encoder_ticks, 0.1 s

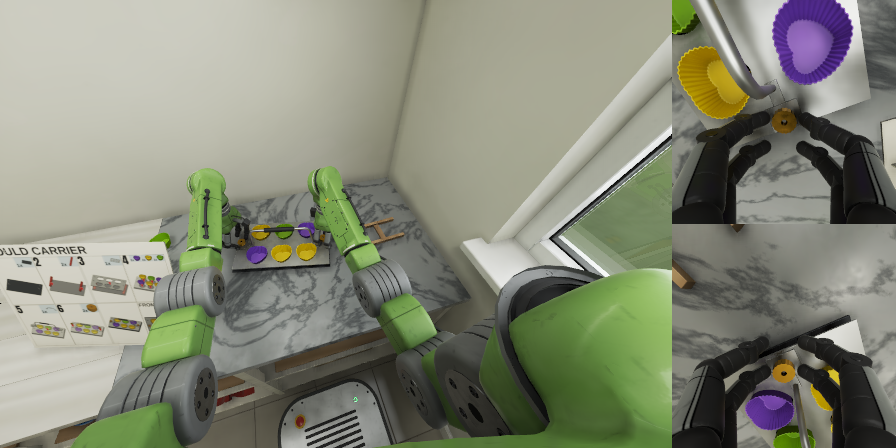R joints -7 9 63 35 129 136 -7, 581 -135 42, 0 0 -100, -81 59 0, 30, tips 18 -23 147, 18 23 147, -18 23 147, -18 -23 146. L joints -3 39 31 32 45 -127 11, 667 173 42, 1 0 -100, -80 59 0, 30, tips 18 23 147, 18 -23 147, -18 -22 147, -18 23 146. Torso joints 696. Base. Head -17 49. Camera 110 -22 679, 63 -19 -76, -29 -96 0
1967,2156,2765,2443,3516,3595,1963,30,18,-23,147,18,23,147,-18,23,147,-18,-23,146,2019,2494,2396,2415,2557,605,2173,30,18,23,147,18,-23,147,-18,-22,147,-18,23,146,696,0,0,2048,1855,2604

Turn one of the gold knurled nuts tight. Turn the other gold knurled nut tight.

1972,2176,2785,2377,3549,3547,1655,29,18,-21,147,18,21,146,-18,22,147,-18,-22,146,2024,2450,2479,2367,2551,615,2501,29,18,22,147,18,-21,147,-18,-21,147,-18,21,146,695,0,0,2048,1856,2604
